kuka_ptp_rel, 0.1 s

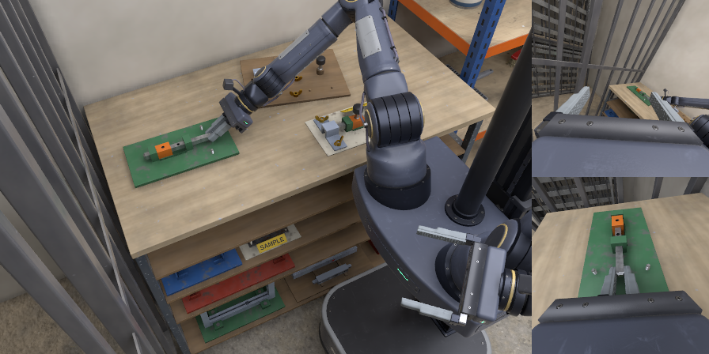R joints -70 -51 -115 109 36 3 63, 405 -543 31, 82 -4 -57, -5 -100 0, 14. L joints 35 -29 -9 149 72 76 65, 284 163 312, 69 -72 -7, -68 -68 29, 110. Torso joints 525. Base. Camera 635 415 1003, -24 -59 -77, -91 42 -4

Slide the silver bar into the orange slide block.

R: PTP_REL {A1 -1.71, A2 0.05, A3 -0.69, A4 -0.97, A5 0.37, A6 -0.26, A7 0.35}
R: GRIP(0.0)
